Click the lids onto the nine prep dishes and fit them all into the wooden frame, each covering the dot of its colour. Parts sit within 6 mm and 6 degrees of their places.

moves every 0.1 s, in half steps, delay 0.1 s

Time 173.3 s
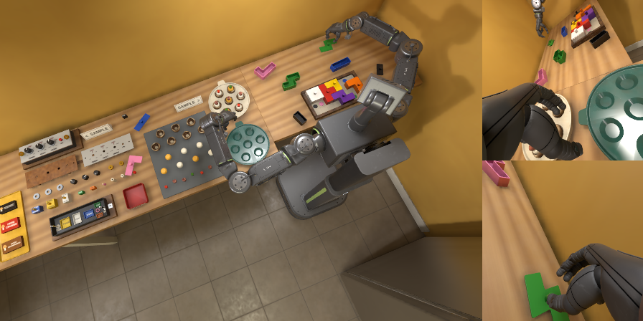C574 R612822519499600499419500558028t513519604i518560606m503561605r493527556l484528553e676767448 L469805382500600500437500422053t513493605i518427606m503427605r493472556l484472552e484772300

R505526514
hold
R502504499
hold
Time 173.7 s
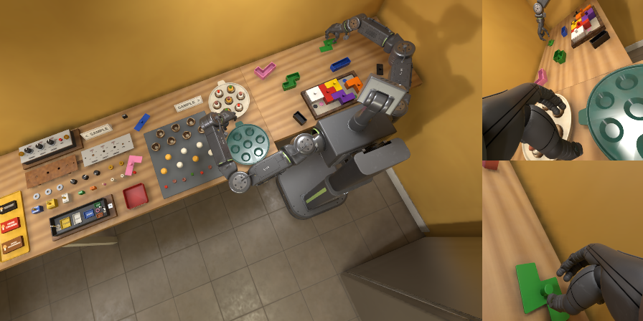C574 R614828524499600500420500561028t513519604i518560606m503561605r493527556l484528553e673771449 L469805382500600500437500422053t513493605i518427606m503427605r493472556l484472552e484772300

hold
R500516500
R498532500498502500500e484512504
R498540500e483514504
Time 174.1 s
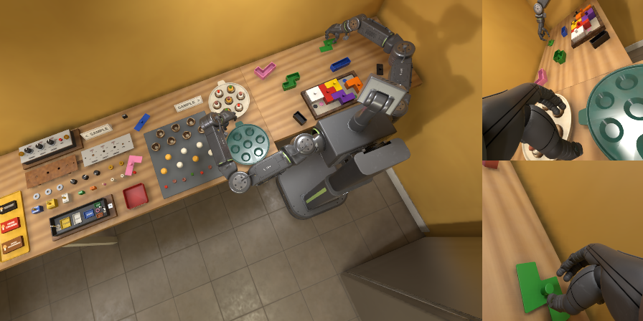C574 R614829524500600500420500561028t513519604i518560606m503561605r493527556l484528553e672772449 L469805382500600500437500422053t513493605i518427606m503427605r493472556l484472552e484772300

R500534500
R502526499
R500520498
R500512498
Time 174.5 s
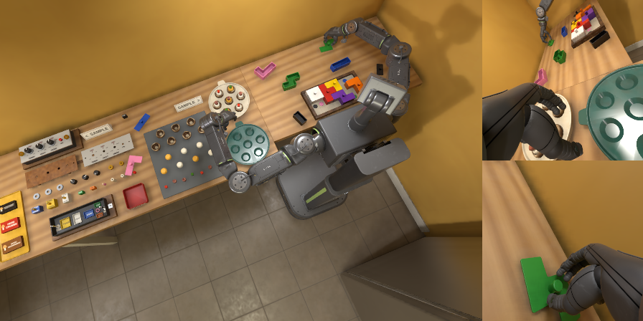C574 R613835524500600499421500561028t513519604i518560606m503561605r493527556l484528553e670774450 L469805382500600500437500422053t513493605i518427606m503427605r493472556l484472552e484771300

hold
hold
hold
Rt499506501i500495500m501494501
Rt499510500i500491500m500491501
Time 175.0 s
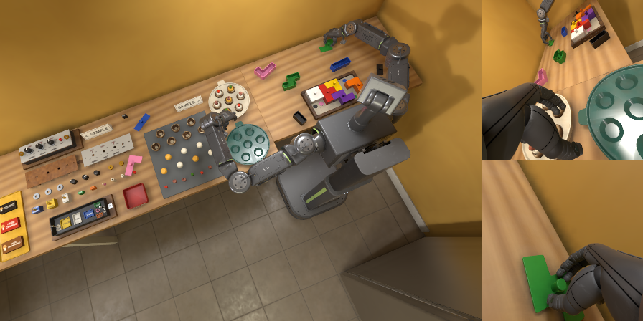C574 R613837524500600499421500561028t513519604i518560606m503561605r493527556l484528553e670775450 L469805382500600500437500422053t513493605i518427606m503427605r493472556l484472552e484771300

Ri500491500m500490500
Ri500493500m500493500
hold
Rt501503500i500496499
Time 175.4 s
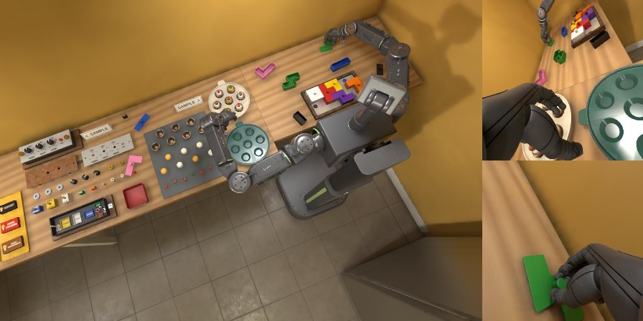C574 R613837524500600499421500561010t512528605i518551606m503551605r493527556l484528553e670775450 L469805382500600500437500422053t513493605i518427606m503427605r493472556l484472552e484771300

Rt501505500i500495499
Rt501507499i500494498m500499499
Rt502508498i500494497m500498498
Rt502509497i500495497
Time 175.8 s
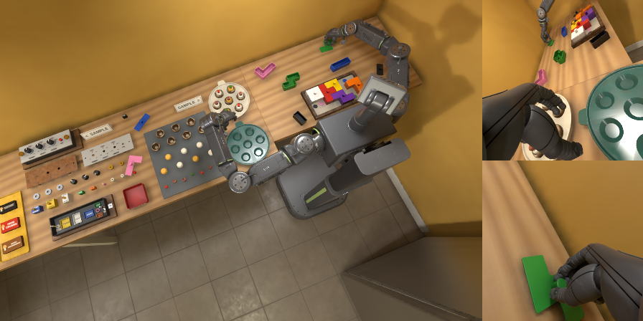C574 R613837524500600499421500561008t512528605i518549606m503550606r493527556l484528553e670775450 L469805382500600500437500422053t513493605i518427606m503427605r493472556l484472552e484771300

Rt502509497i499495497m501497498
hold
hold
R503482497t499500500i500499501m499500501
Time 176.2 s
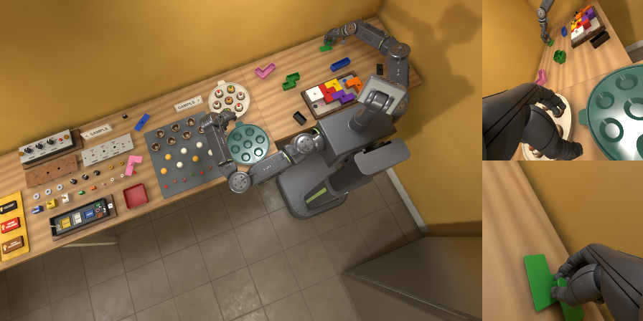C574 R613837524500600499421500561007t513530605i518550605m504549605r493527556l484528553e670775450 L469805382500600500437500422053t513493605i518427606m503427605r493472556l484472552e484771300

R501460496i500496501m499499502
R491432487t498500500i499493500
R478414474502498500500t498501499i499492499m499498501
R458428453t499504499i499493498m500498499e518452494
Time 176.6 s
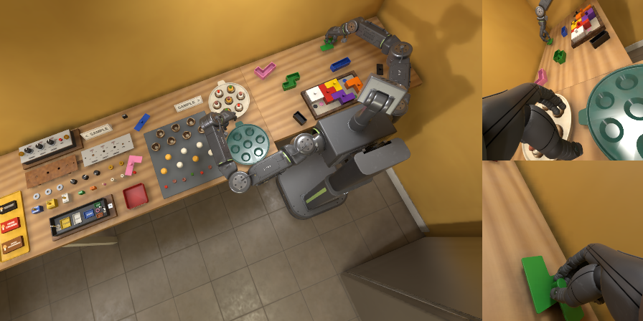C574 R613832524500600499421500561009t512528605i518549606m503549607r493527556l484528553e671772450 L469805382500600500437500422053t513493605i518427606m503427605r493472556l484472552e484771300

R441452432502496500500t501507498i500499499m500498498e516456494
R422478415e505464497
R413492402501496502500e496470501
R406496396501496502500e487474503
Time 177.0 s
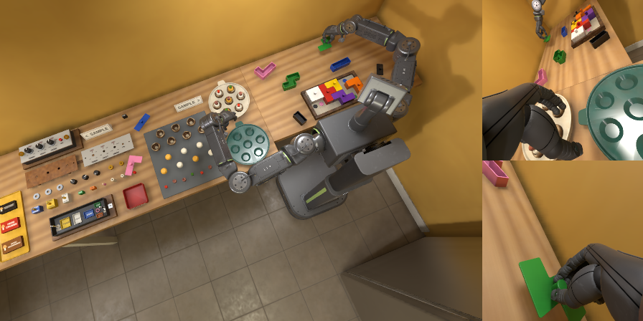C574 R604822514500600501420500560008t511528605i517548606m503549606r493527556l484528553e675764449 L469805382500600500437500422053t513493605i518427606m503427605r493472556l484472552e484771300

R405498392501496502500e476476506
R403498391502496500500e465476508
R403498391501496502500e454482511
R403498393501496502500e448486512
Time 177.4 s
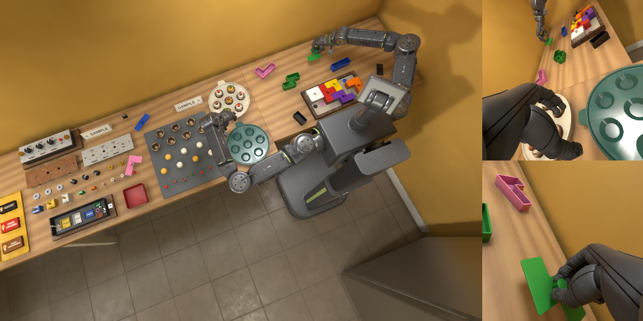C574 R587822496500600503419498558008t511528605i518549606m502549606r493527556l484528553e671760449 L469805382500600500437500422053t513493605i518427606m503427605r493472556l484472552e484771300

R405498394501496502500e437492513
R405500394501494502500e433496512
R406500396e427498511
R416500405501496502500e424500508
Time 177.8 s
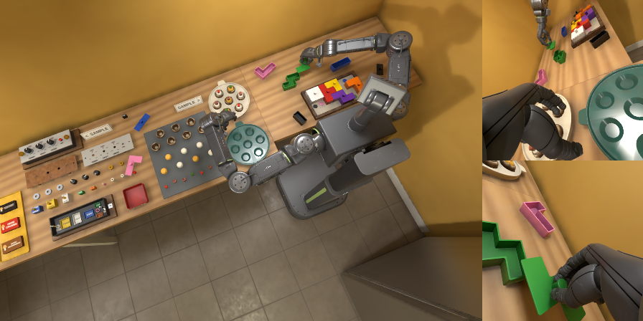C574 R570822478499600504417497556008t511528605i518549606m502549606r493527556l484528553e662757451 L469805382500600500437500422053t513493605i518427606m503427605r493472556l484472552e484771300

R430502419
R451510440
R468516461500498500500
R484514480
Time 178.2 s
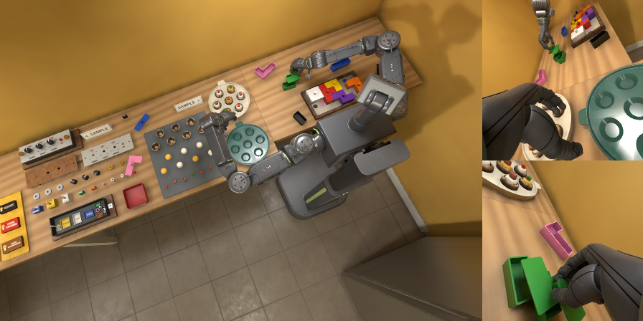C574 R556822464498600505416496555008t511528605i518549606m502549606r493527556l484528553e650758453 L469805382500600500437500422053t513493605i518427606m503427605r493472556l484472552e484771300

hold
hold
hold
R504512501498508508500
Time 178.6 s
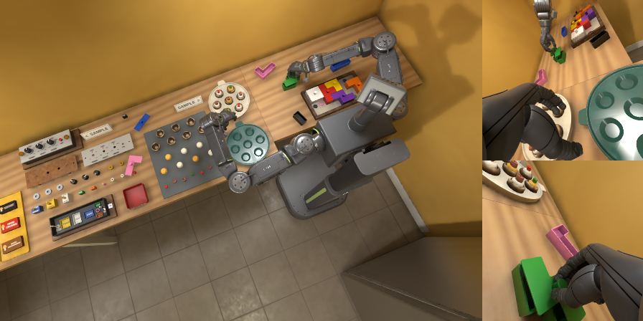C574 R554824461498600505416496554008t511528605i518549606m502549606r493527556l484528553e647759453 L469805382500600500437500422053t513493605i518427606m503427605r493472556l484472552e484771300

R503524503495514511500
R503532503495514511500t502502500i500500499m501500499
R503530503t503503500i500501499m502500499
R502520500t504504500i501502499m503500499
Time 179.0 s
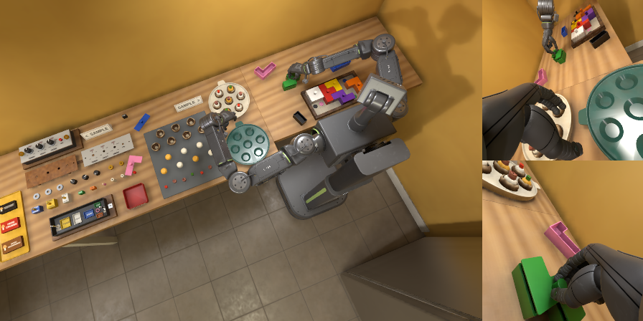C574 R554828462494600503420493559009t512528605i518550606m503549605r493527556l484528553e648763453 L469805382500600500437500422053t513493605i518427606m503427605r493472556l484472552e484771300

Rt503505499i501499498
Rt502506499i500497499m501497499
Rt500505498i499494499m499496499
hold
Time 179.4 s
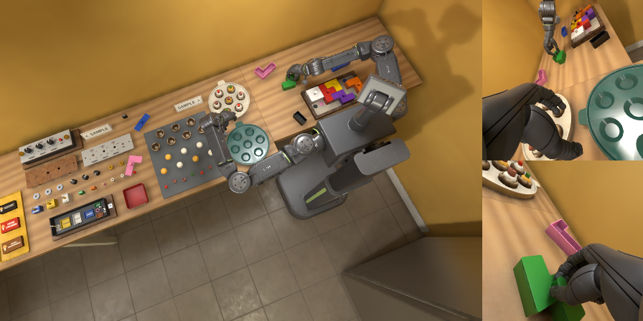C574 R554830462493600503420493560008t515530605i518551605m505550605r493527556l484528553e648765453 L469805382500600500437500422053t513493605i518427606m503427605r493472556l484472552e484771300

hold
R502508499
R502516499
R504524499
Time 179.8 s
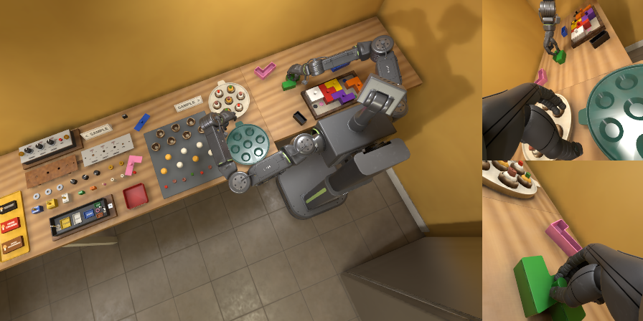C574 R554830462493600503420493560007t514529605i518550605m504549605r493527556l484528553e648765453 L469805382500600500437500422053t513493605i518427606m503427605r493472556l484472552e484771300

R504530499t498501500i500499500m499500500
Rt497501500i500498500m498499500
R502528500t496500501i499496500m498498500
R501528502t495498502i499493499m498496500
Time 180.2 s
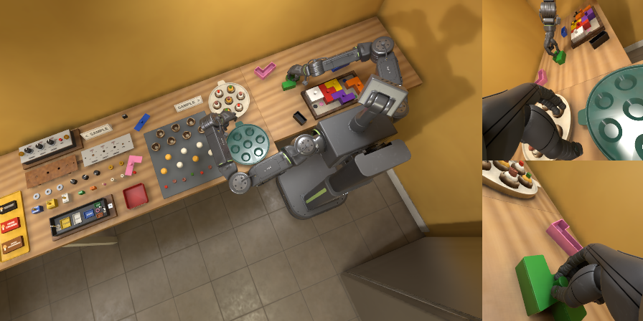C574 R554831461493600503420492560007t513531604i518551606m503551606r493527556l484528553e648766453 L469804381500600501437500422053t513493605i518427606m503427605r493472556l484472552e484771300

R501526504t495496502i499491498m500495499
R503514505t496495502i499490496m502494498e496500499
R503504505 Le500500500
R503502503
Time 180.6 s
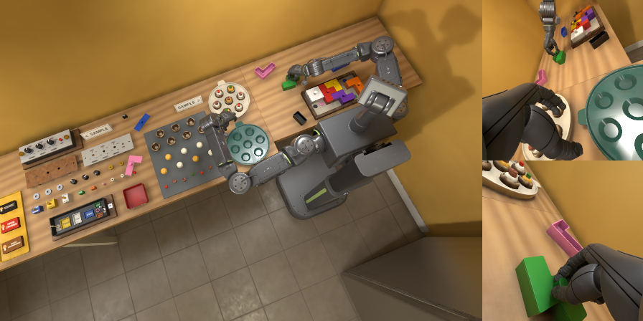C574 R554831461493600503420493560006t512531605i517549606m502549606r493527556l484528553e648766453 L469805381500600500437500422053t513493605i518427606m503427605r493472556l484472552e484772300

R506502501t501499498i501500499m502500498
R506502500502500500500t502499497i502502500
Rt501497497i502503500m502501498
Rt501500496m501499498
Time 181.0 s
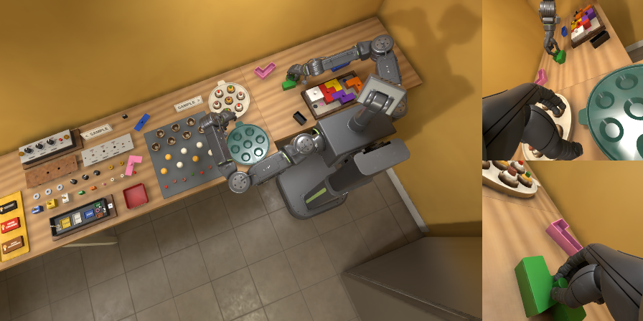C574 R554831462493600503420493560009t513528604i519550605m504550605r493527556l484528553e648764453 L469805382500600500437500422053t513493605i518427606m503427605r493472556l484472552e484771300

Rt500502498i499500500m500498499
Rt498504499i499499500m498497500
Ri499498500m497496502
Rt497490501i499507500m499505501
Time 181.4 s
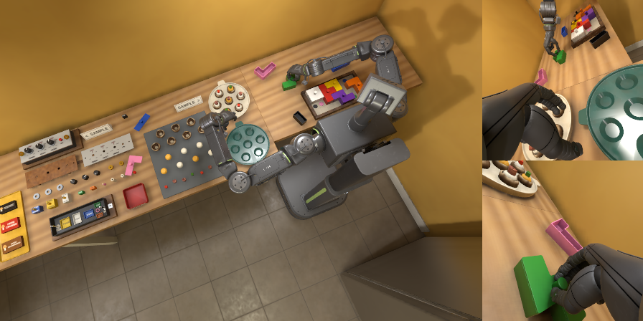C574 R554831462493600503420493560009t513528602i518550605m504549604r493527556l484528553e648765453 L469805382500600500437500422053t513493605i518427606m503427605r493472556l484472552e484771300

Rt498482502m502508499
Rt499478502i499508499m504508499
Rt501494502i500507500m502509499
R502502499t503501502i500504500
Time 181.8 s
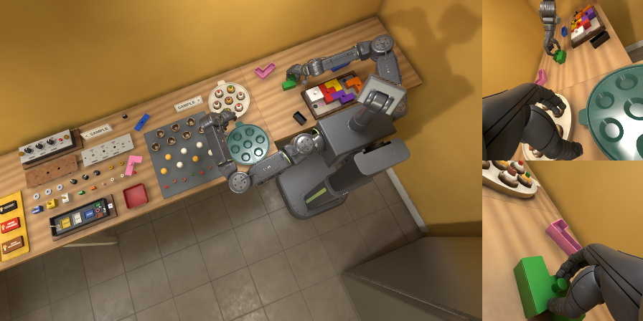C574 R554830462493600503420493560031t511513604i517558605m505556604r493527556l484528553e648764453 L469805382500600500437500422053t513493605i518427606m503427605r493472556l484472552e484771300

Rt504511501i500501500m499503500
Rt506517499i500499500
Rt507521497
Rt505519495
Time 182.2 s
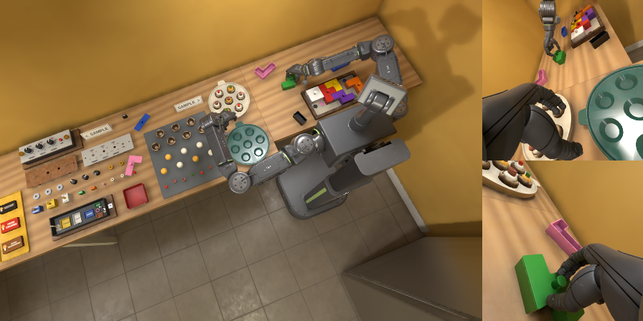C574 R554830461493600503420493560025t514522605i517560605m505560604r493527556l484528553e648764453 L469805382500600500437500422053t513493605i518427606m503427605r493472556l484472552e484771300

Rt501510496
Rt497495500
Rt495485502
Rt495484503
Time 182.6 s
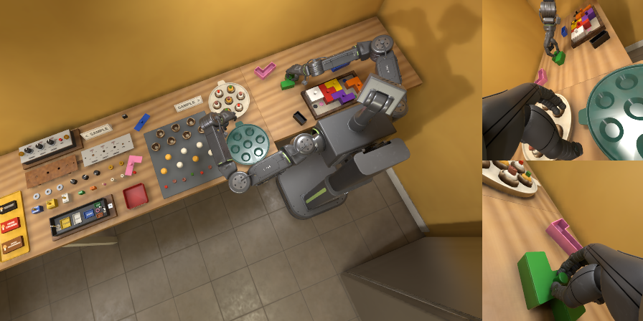C574 R554831462493600503420493560015t516532602i517560605m504560604r493527556l484528553e648765453 L469805382500600500437500422053t513493605i518427606m503427605r493472556l484472552e484771300

Rt497490502
Rt498490502
Rt498489502
Rt498488501
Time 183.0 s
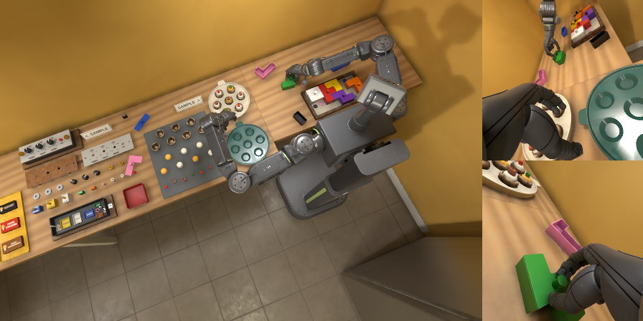C574 R554831462493600503420493560026t513521604i517560605m504560604r493527556l484528553e648765453 L469805382500600500437500422053t513493605i518427606m503427605r493472556l484472552e484771300

Rt498489501
Rt499492500
Rt500498500
R504504499500500498500t501503500
R505502497498500493500t501507499
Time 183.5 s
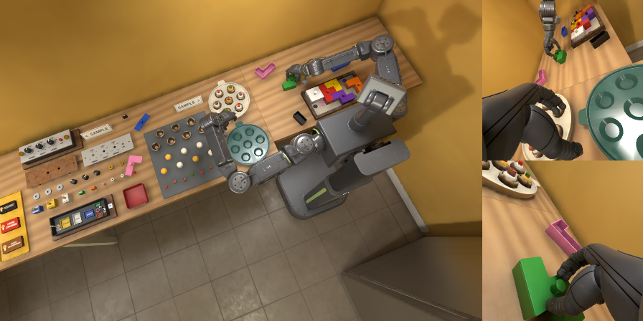C574 R554830462493600503420493560033t512515605i517560605m504560604r493527556l484528553e648764453 L469805382500600500437500422053t513493605i518427606m503427605r493472556l484472552e484771300

R505502495495500488500t502511499
Rt502514498
R503500497498500493500t502512498
R502498499t500502499
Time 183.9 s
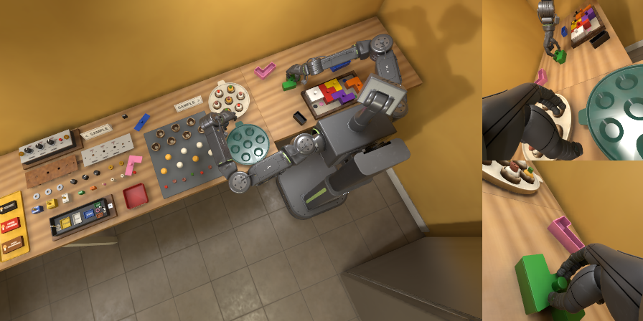C574 R555831461498600500420498560023t513524604i517560605m504560604r493527556l484528553e646763453 L469805382500600500437500422053t513493605i518427606m503427605r493472556l484472552e484771300

Rt499494501m499500501
Rt498489501
Rt499502501i500492500m499492500
Ri501492501m499490501
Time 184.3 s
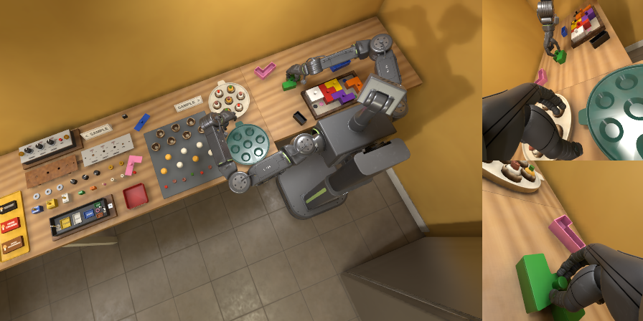C574 R555831461500600500420500560024t513524604i517560605m504560605r493527556l484528553e645762453 L469805382500600500437500422053t513493605i518427606m503427605r493472556l484472552e484771300

Rt500508500i500492500m500490500
Rt500504500i500494500
Ri500493499
Rt500502500i500491498
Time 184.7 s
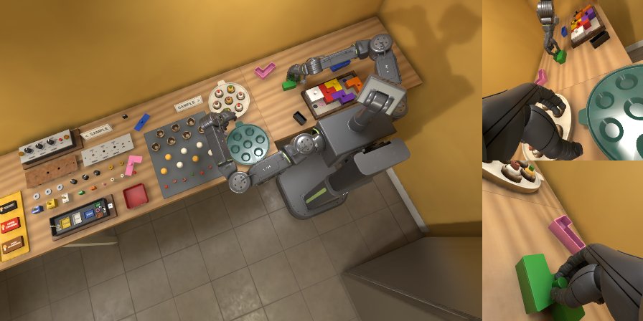C574 R555831461500600500420500560010t513529604i518552606m503550606r493527556l484528553e645762453 L469805382500600500437500422053t513493605i518427606m503427605r493472556l484472552e484771300

Rt499503500i500490498m500498500
Rt499505500i499491497m500499500
Rt500508499
Rt501510497i498498498
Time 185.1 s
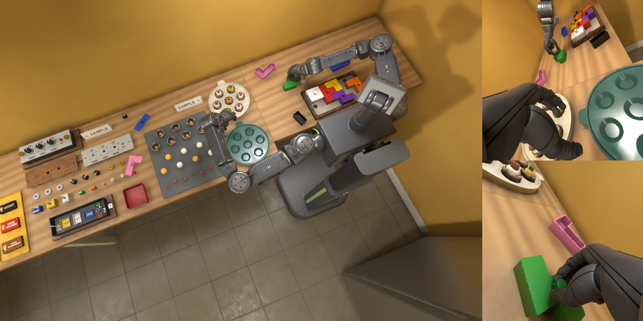C574 R555831461500600500420500560008t512527605i518547606m503549606r493527556l484528553e645762453 L469805382500600500437500422053t513493605i518427606m503427605r493472556l484472552e484771300

Rt502513496i498501499m500501500
hold
hold
Rt501499500i502496500m500497499
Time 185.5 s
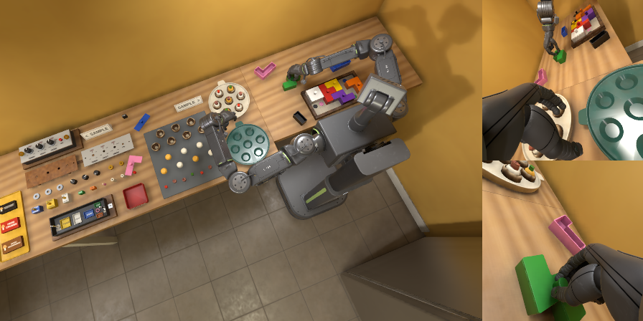C574 R555831461500600500420500560008t512531605i516551606m503551606r493527556l484528553e645762453 L469805382500600500437500422053t513493605i518427606m503427605r493472556l484472552e484771300

Rt502497500i503493499m500495498
R502496499t502497499i502491498m500493497
R502486499t502499499i501491497m500493497
R502470499t501503498i499493497m501496498
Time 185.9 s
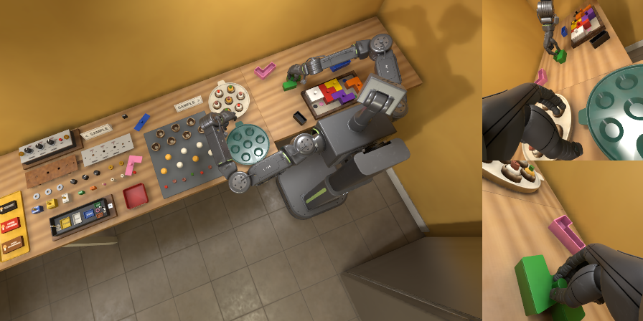C574 R555831461500600500420500560008t513527605i519548606m503548605r493527556l484528553e645762453 L469805382500600500437500422053t513493605i518427606m503427605r493472556l484472552e484771300

R502442499t501508498i498497498m501500500
R502418499
R502402499e510444492
R502400499t499507498i499503501m499504502e509442490
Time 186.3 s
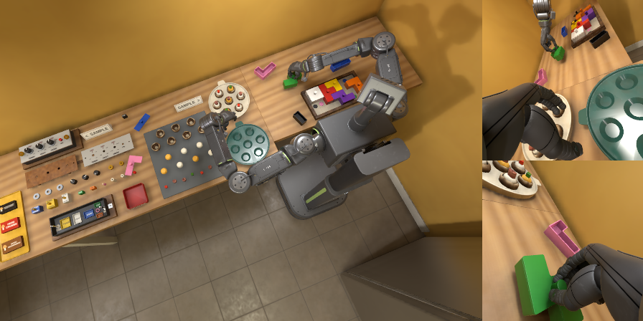C574 R555823461500600500420499560007t514526604i518547605m504546604r493527556l484528553e647758453 L469805382500600500437500422053t513493605i518427606m503427605r493472556l484472552e484771300

R502420499i499504501m498506502
R502446499t498507498i499504502m498507503
R502472499t498506499i500501501m498505502
Rt499506498i500496499m500501500
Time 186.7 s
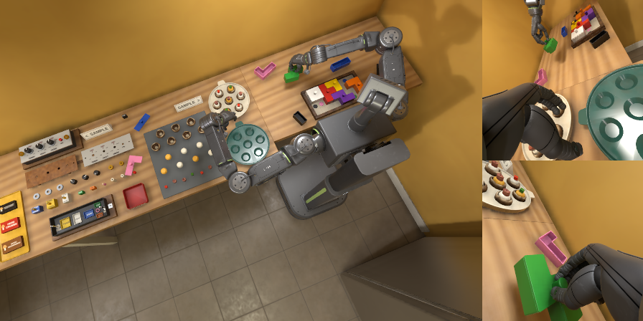C574 R555809461500600500420499560009t512530603i517553606m502552606r493527556l484528553e648750451 L469805382500600500437500422053t513493605i518427606m503427605r493472556l484472552e484772300

Rt500506498i501494498m501496498
hold
R502498499
Rt504505498m502492497
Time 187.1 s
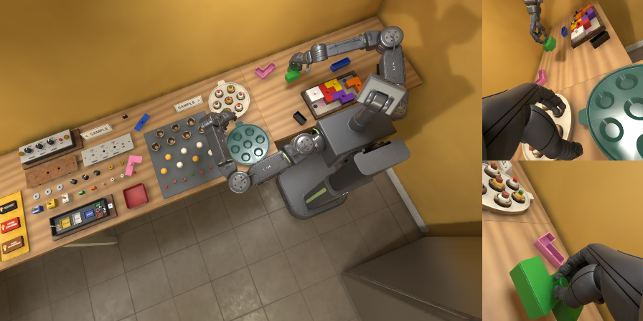C574 R555807461500600500420500560007t511533603i518551606m502553607r493527556l484528553e648749451 L469805382500600500437500422053t513493605i518427606m503427605r493472556l484472552e484772300

Rt505504498i500497499m502490496 B499501499
Rt506505499 B494504494
Rt503506498m501493497 B484510485
Rt498507498m500496499 B472517475
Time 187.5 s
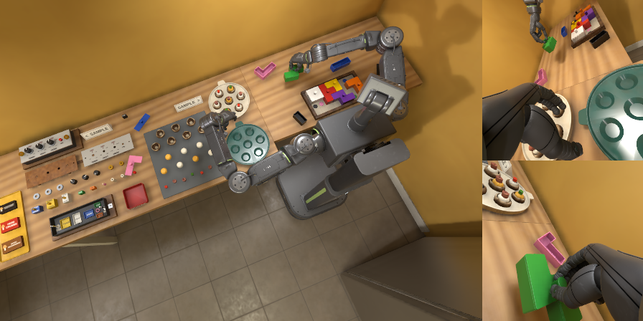C574 R555808461500600500420500561006t516531603i519551606m504549605r493527556l484528553e649749450 L469805382500600500437500423053t513493605i518427606m503427605r493472556l484472552e484772299

Rt494507497m500498499 B462524466
B454530459
B448534453
B444536449
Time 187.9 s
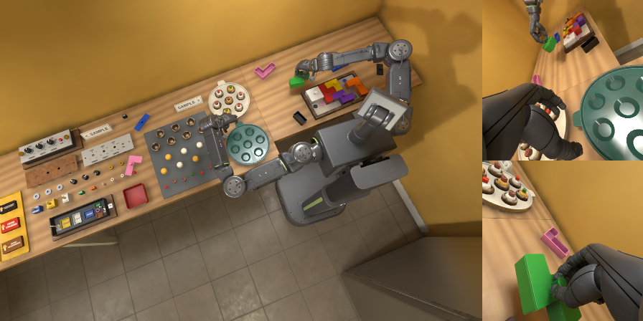C574 R563807448500600500426499567006t513532603i519551606m504551606r493527556l484528553e655749429 L470804377500600500430500429053t513493605i518427606m503427605r493472556l484472552e477772294

B443537448
B445537449
B448535452
B454531457
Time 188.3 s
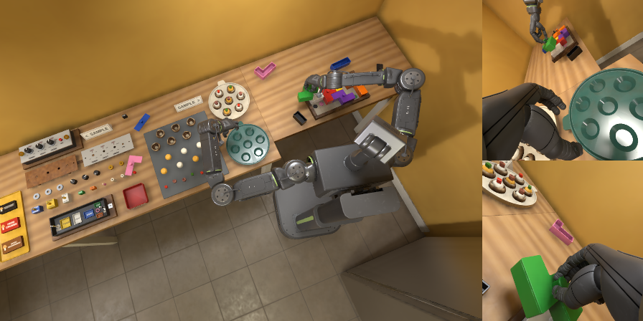C574 R572807426500600500437499577007t512532603i519551606m504552606r493527556l484528553e661749395 L470805370500600500420500440053t513493605i518427606m503427605r493472556l484472552e465772287

B461525464
B471518473
B481511483
hold
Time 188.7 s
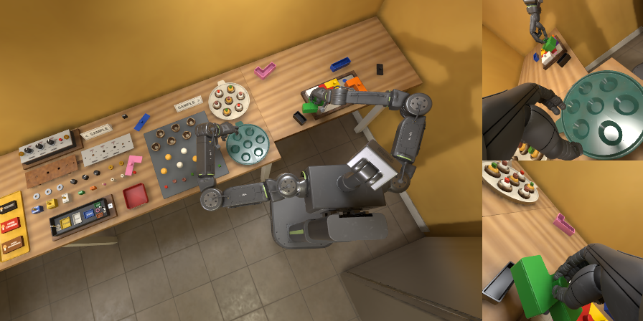C574 R577807410500600501445499584007t512532603i519551606m504552606r493527556l484528553e662750369 L470805365500600500414500449053t513493605i518427606m503427605r493472556l484472552e456771283

hold
hold
hold
R500496494500498500500
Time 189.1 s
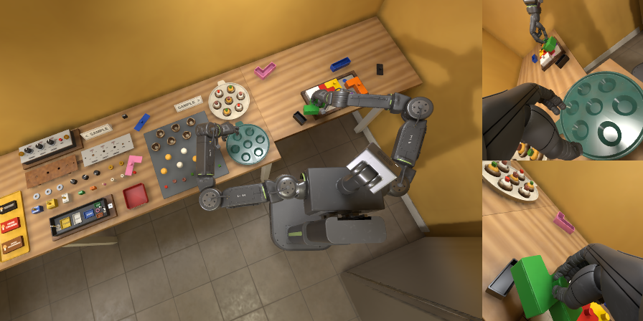C574 R578808409500600500446500584007t512532603i519551606m504552606r493527556l484528553e662750366 L470805365500600500414500449053t513493605i518427606m503427605r493472556l484472552e455771283

hold
hold
hold
hold
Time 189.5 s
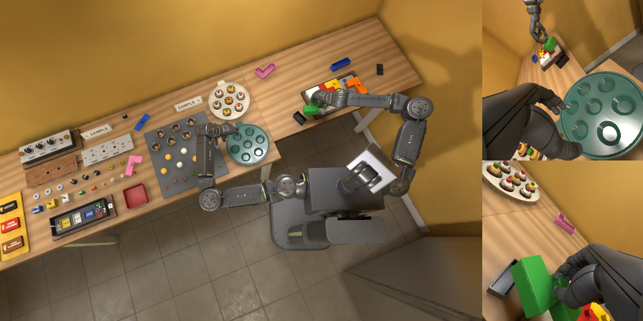C574 R578807408500600500446500584007t512532603i519551606m504552606r493527556l484528553e662749366 L470805364500600500414500449053t513493605i518427606m503427605r493472556l484472552e455772282

hold
hold
R510496500502506500500
R520496509502512500500
